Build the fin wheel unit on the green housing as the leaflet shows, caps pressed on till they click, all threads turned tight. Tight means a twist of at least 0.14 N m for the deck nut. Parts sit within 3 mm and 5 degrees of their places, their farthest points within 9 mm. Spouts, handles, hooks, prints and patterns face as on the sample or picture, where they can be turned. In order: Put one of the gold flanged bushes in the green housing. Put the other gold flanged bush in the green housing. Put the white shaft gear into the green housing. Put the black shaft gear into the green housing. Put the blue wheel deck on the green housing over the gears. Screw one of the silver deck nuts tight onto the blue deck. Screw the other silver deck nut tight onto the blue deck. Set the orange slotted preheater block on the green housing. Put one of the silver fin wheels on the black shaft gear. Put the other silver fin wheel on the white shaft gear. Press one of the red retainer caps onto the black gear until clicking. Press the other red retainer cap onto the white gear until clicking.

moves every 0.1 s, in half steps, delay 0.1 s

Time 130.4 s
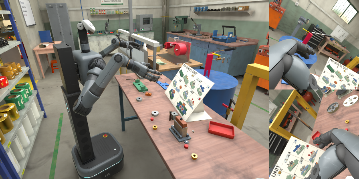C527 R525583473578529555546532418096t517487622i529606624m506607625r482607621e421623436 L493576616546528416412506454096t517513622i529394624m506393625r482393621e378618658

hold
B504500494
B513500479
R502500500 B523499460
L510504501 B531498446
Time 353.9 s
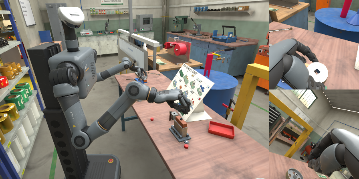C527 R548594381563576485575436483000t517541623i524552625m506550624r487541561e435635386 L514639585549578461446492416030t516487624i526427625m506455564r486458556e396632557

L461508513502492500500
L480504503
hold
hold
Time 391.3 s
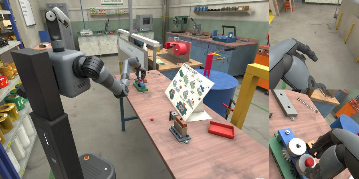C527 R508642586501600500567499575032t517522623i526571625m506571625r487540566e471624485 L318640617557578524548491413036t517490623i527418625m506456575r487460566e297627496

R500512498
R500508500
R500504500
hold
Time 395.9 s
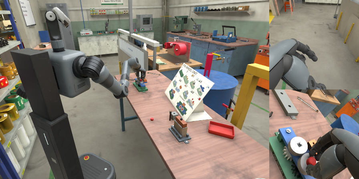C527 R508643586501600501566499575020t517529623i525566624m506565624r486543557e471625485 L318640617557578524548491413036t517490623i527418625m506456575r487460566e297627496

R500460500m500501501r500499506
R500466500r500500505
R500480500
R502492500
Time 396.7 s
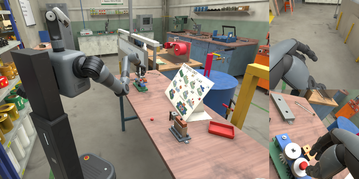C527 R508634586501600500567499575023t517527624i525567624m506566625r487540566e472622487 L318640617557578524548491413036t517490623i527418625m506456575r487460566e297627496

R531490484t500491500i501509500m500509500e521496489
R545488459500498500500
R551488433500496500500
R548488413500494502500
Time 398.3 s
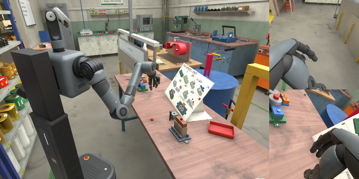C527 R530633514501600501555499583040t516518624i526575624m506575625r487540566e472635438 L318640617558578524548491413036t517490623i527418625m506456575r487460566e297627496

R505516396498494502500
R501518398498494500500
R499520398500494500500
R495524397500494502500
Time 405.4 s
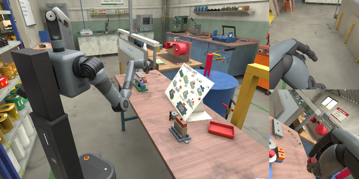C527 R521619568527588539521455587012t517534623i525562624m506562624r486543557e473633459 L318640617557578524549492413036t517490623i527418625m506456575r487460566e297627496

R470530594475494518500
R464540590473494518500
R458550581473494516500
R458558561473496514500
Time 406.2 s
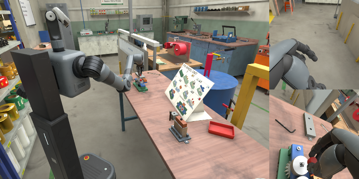C527 R505638599501600503520496598012t516534623i525562624m506562624r486543557e475617492 L318640617557578524549491413036t517490623i527418625m506456575r487460566e297627496

hold
hold
hold
R500506498502502504500
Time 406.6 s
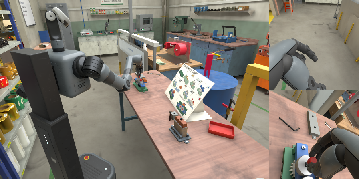C527 R503640599501600501520499598012t516534623i525562624m506562624r486543557e474617493 L318640617557578524548491413036t517490623i527418625m506456575r487460566e297627496

R500510498502502506500
R500512500
R502512500
R500514500
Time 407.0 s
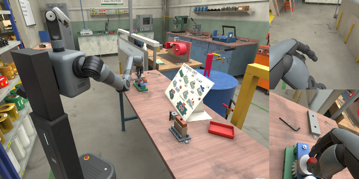C527 R503642599498600502520499598012t516534623i525562624m506562624r486543557e474617492 L318640617557578524548491413036t517490623i527418625m506456575r487460566e297627496

R500514500
R500512498
hold
hold
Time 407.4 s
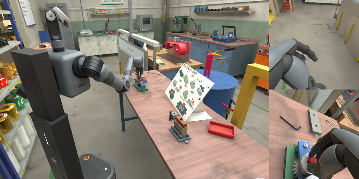C527 R503644599498600502520499598012t516534623i525562624m506562624r486543557e473618492 L318640617558578524548491413036t517490623i527418625m506456575r487460566e297627496

Rt504527489i499486495m500485493
Rt503521492i499489496m500488495
Rt501507498i500496499m500496499
Rt500499500i500501500m500501500
Rt500499500i500502500m500501500
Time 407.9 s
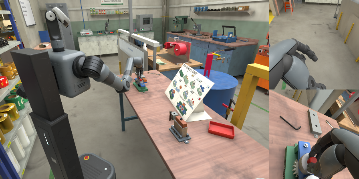C527 R503644599498600502520498598012t516533623i525562624m506562624r486543557e473618492 L318640617558578524548491413036t517490623i527418625m506456575r487460566e297627496

Rt500499500i500502500m500502500
Rt500498500i500502500m500502500
Ri500502500m500502500
Ri500502500m500502500
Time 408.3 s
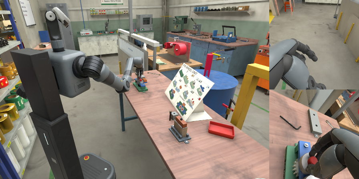C527 R503644598498600502520499598018t516530623i525565624m506565625r486543557e473618492 L318640617558578524548491413036t517490623i527418625m506456575r487460566e297627496

R500498500m500501500
R500488500t500498500r500499504
R500478500t501498500r500499505
R500476500r500499505
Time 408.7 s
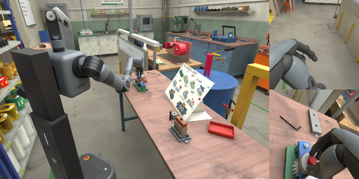C527 R503643598498600502520499598021t516529623i525566624m506566625r487542559e473618492 L318640617557578524548491413036t517490623i527418625m506456575r487460566e297627496

R500480500r500499505
R500488502r500499505
hold
R500498500
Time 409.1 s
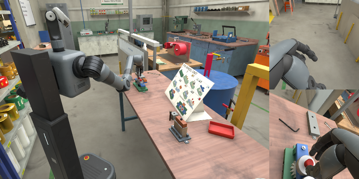C527 R503640599498600502520499598022t517528623i525566624m506566625r487540565e474617492 L318640617557578524548491413036t517490623i527418625m506456575r487460566e297627496

Rr500500501
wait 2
R502500500500500498500t500504500i500497500m500495500
R502500502498500496500
R500500500498500496500i500497501m500495500
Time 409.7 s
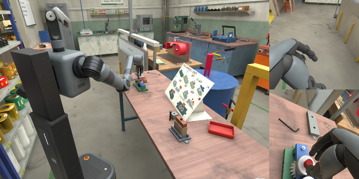C527 R504640599499600502520499598018t517529623i525565624m506564625r487540567e474617492 L318640617557578524548491413036t517490623i527418625m506456575r487460566e297627496

Rt500503501i500497501m500495500
Rt500503500i500496500m500495500
R500500500t500504500i499494500m500495500
Rt500505500i499494500m500495500
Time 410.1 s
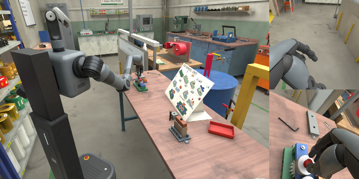C527 R503640599501600501520499598009t517533624i525561625m506558625r487540567e474617493 L318640617557578524548491413036t517490623i527418625m506456575r487460566e297627496

R500502500i499494500m500495500
R500508500t500504500i499493500m500496500
R500518500t500505500
R500522500t500504499i500496499m500498499
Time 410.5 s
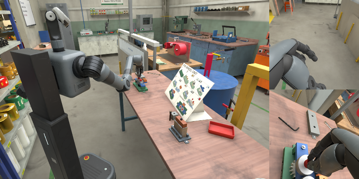C527 R504641599501600501520499598000t517538624i524554626m506552625r487540567e474617493 L318640617558578524548491413036t517490623i527418625m506456575r487460566e297627496

R500528498t500506498i500496498m500497499r500500499
R500536498r500500498
R500542496t501506498
R500544496r500500498
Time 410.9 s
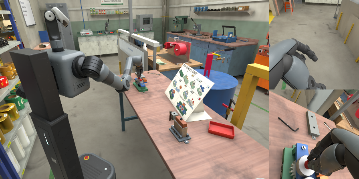C527 R503641599502600503520497598000t516539624i524553625m506549623r487540565e474617492 L317640616558578525548492413036t517490623i527418625m506456575r487460566e297627496

hold
R502542496
hold
hold
R502544496
R502546496
R502548496
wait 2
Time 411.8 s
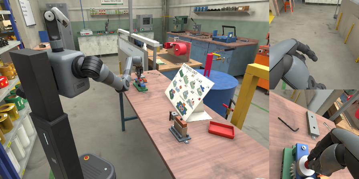C527 R503642599502600503520496598000t516539623i524553625m506549623r487540564e473617492 L317640616558578525548492413036t517490623i527418625m506456575r487460566e297627496

R502524496t501504499i500498499m500502501
R500504494t501496500i501507501m500510502r500500501
R500496496t501486500i501513500m500518501r500500502
R500490496t500483501i501515500m500515501r500500503
R500488498t500487500i501512499m500518501
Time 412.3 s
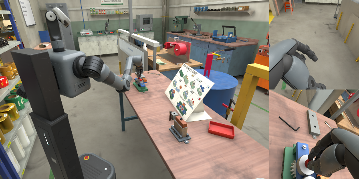C527 R503641599501600501520499598006t517535623i525559626m506556623r487540565e474617492 L318640617557578524548491413036t517490623i527418625m506456575r487460566e297627496

Rm500509500
Rm500504500
hold
R500504500
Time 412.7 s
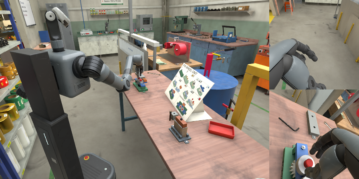C527 R503640598501600501520499598032t517523623i526571625m506572624r487540567e474617493 L318640617557578524548492413036t517490623i527418625m506456575r487460566e297627496

R498506500
R498510500
R500512500
R500514500
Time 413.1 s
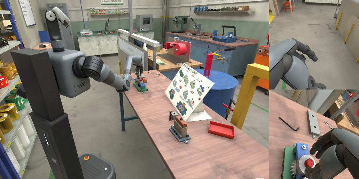C527 R503641599500600501520499598032t517523623i526571625m506571624r487540567e474617492 L318640617558578524548492413036t517490623i527418625m506456575r487460566e297627496

R500514500
R500512498
R500508498
R500504500
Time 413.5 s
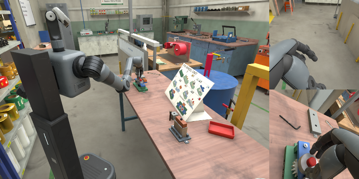C527 R503644599500600501520499598032t517523623i526571625m506571624r487540567e473618492 L318640617557578524548491413036t517490623i527418625m506456575r487460566e297627496

hold
hold
Rt500503500i500498500m500498500
Rt500508500i499492500m500492500
Rt500503500i500497500m500497500
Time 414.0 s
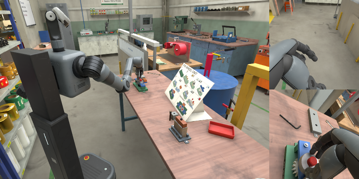C527 R503644599500600501520499598031t517523623i526571625m506571624r487540567e473618492 L318640617557578524548491413036t517490623i527418625m506456575r487460566e297627496

Rt501510498i500495499m500496499r500500499
Rt499500500i500498500m500498500r500499500
Rt500502500i500496500m500496500r500499500
Rt499496501m500496501
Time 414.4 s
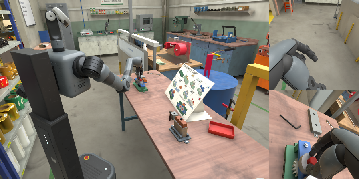C527 R503644599500600501520499598018t517531623i525565624m506565624r487540566e473618492 L318640617557578524548491413036t517490623i527418625m506456575r487460566e297627496

Rt500501500i500499500m500499500r500501500
Rt502516496i499493498m500493497r500501498
Rt504530488i499486495m500487493r500500497
Rt504534484i499482493m500483492r500500497
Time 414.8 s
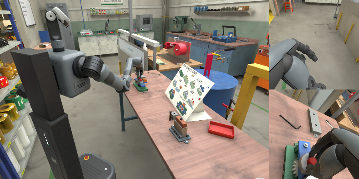C527 R503644599500600501520499598015t517531623i525563624m506563624r487540566e473618492 L318640617557578524548491413036t517490623i527418625m506456575r487460566e297627496

Rt504531485m500484492r500500497
Rt504532485i498481492m500483492r500500497
Rt504530486i498482493r500500497
Rt503528488i499483494m500484493r500500497
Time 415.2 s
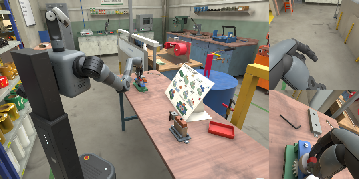C527 R503644599500600501520499598011t517534622i525562624m506562624r487540562e473618492 L318640617557578524548491413036t517490623i527418625m506456575r487460566e297627496

Rt503525489i499485495m500486494r500500497
Rt503523490i499486495m500487494
Rt502520492i499488495m500489495r500501498
R500494500t502519493i499488496m500490496
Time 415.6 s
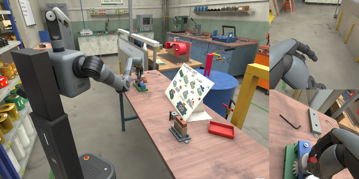C527 R503644599500600501520499598012t517534622i525562624m506562624r487540558e473618492 L318640617557578524548491413036t517490623i527418625m506456575r487460566e297627496

R500488500t502518494i499489497r500501499
Rr500501499
Rr500501499
Rt502518494i499490496m500491496r500501499
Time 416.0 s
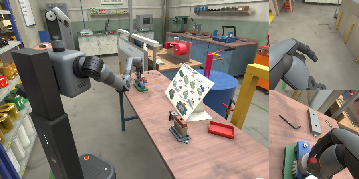C527 R503643599500600501520499598012t517533623i525561625m506562624r487542557e473618492 L318640617557578524548491413036t517490623i527418625m506456575r487460566e297627496

Rt502517494i499491496
Ri499491497
R500502498t502518494
R500508498t502521492i499489496m500490495
Rm500489495
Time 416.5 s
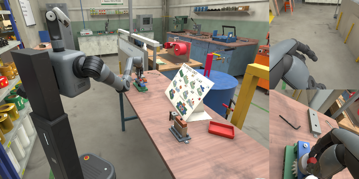C527 R504644599500600501520499598013t517533623i525562624m506562624r486543556e473618492 L318640617557578524548491413036t517490623i527418625m506456575r487460566e297627496

hold
Rt502522492
Ri499488496
Rt502517494i499491497m500492497
Rt501506498i500497499m500497499
Rt500499500i500501500m500501500
Rt500499500i500501500m500501500
Rt500498500i500501500m500501500
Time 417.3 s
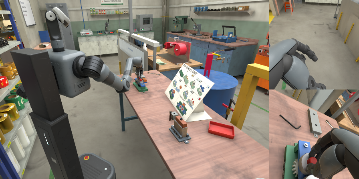C527 R503644599500600501520499598015t517531623i525563624m506563624r486543556e473618492 L318640617557578524548491413036t517490623i527418625m506456575r487460566e297627496

Rt500498500i500502500m500502500
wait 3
R500490500
R500478500
R500464500
